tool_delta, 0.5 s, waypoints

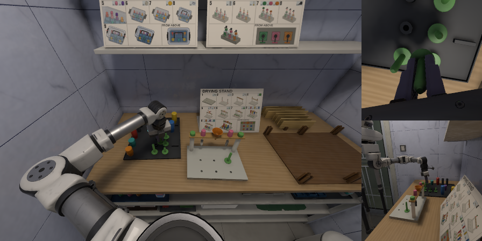R -115 527 462, -7 99 14, 91 0 41, 12. Base. Camera 634, 0 65 76, 100 0 0

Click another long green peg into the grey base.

R378594464494499543489
